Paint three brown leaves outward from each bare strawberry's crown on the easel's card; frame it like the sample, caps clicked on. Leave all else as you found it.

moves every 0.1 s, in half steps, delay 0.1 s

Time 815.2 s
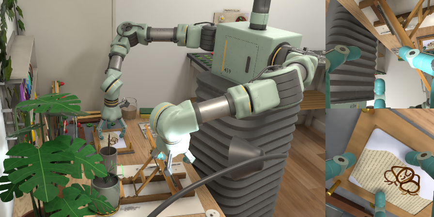C524 R453678575496599513530514405079t500454645i542524647m458525646e467578623 L517628463513574565410536477061t500539647i533481646m467481646e576564439

R502468501i500499500
R502446501t500499500i501500499
R502432501t500497501
R502422501
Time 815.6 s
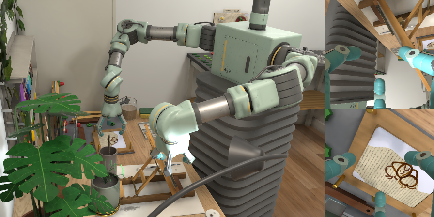C524 R452673575496599513530514406079t500454645i542524647m458525646e467575625 L517629463513574565410536477061t500539647i533481646m467481646e576564439

R502424501t500497501
R504446499
R504472501
Rt500499500
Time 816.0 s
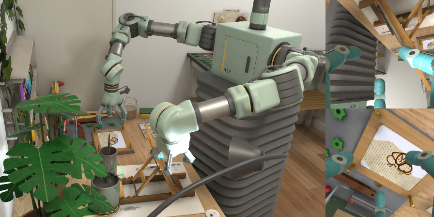C524 R453661575496599513530514405082t500450646i542524646m458525646e468569628 L517628463513575565410536477061t500539647i533481646m467481646e576564439

R502496501
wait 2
R503498499
R506500496499496497500
R511502491496492494500
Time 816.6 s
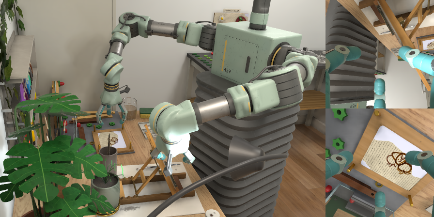C524 R453661575496599513530514406083t500450646i542524646m458525646e468568628 L517628463513574565410536477061t500539647i533481646m467481646e576564439

R518506485492486491500
R524508478487482489500
R528510471483476486500
R534510467480472485500
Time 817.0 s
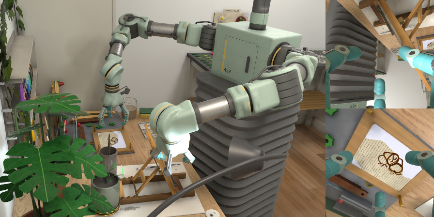C524 R455663572500600508538507408083t500450646i542524646m458525646e468570628 L517628463513574565410536477061t500539647i533481646m467481646e576564439

R536510459476468484500
R543510453469464484500e499520497
R542506446465460485500
R546502441461458485500
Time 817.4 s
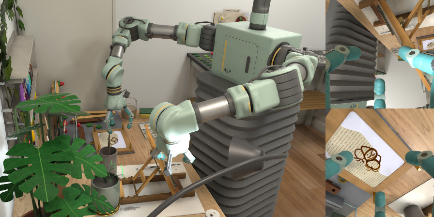C524 R462665564510599494556489418083t500450646i542524646m458525646e468573629 L517628463513575565410536477061t500539647i533481646m467481646e576564439

R546498437456458488500
R545494433451458490500e503530505
R542488429445458495500e504530508
R536480428441460500500e504526508
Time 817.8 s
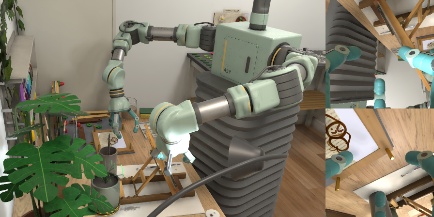C524 R470665552522593472573465441083t500450646i542524646m458525646e469577631 L517628463513575565410536477061t500539647i533481646m467481646e576564439

R530474428437462505500e506532513
R520468426435468513500e507536511
R508462429433472520500e508536513
R496458434434480527500e510536516
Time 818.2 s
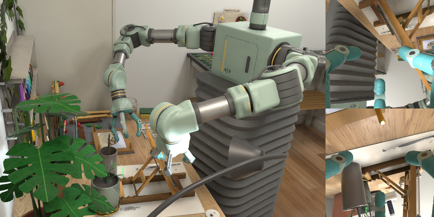C524 R474660538528578445584452474083t500450646i542524646m458525646e470582633 L517628463513574565410536477061t500539647i533481646m467481646e576564439

R484454440436486534500e510532516
R469454448440494542500e512536516
R455454458444500549500e513534519
R441454468449508555500e515536519
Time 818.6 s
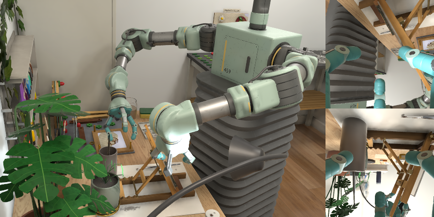C524 R470652527519558421594466498083t500450646i542524646m458525646e471587636 L517628463513574565410536477061t500539647i533481646m467481646e576564439

R430452477456516557500e515532519
R420450489466524560500
R413444497473530563500e513528517
R410434505480534561500e512526514
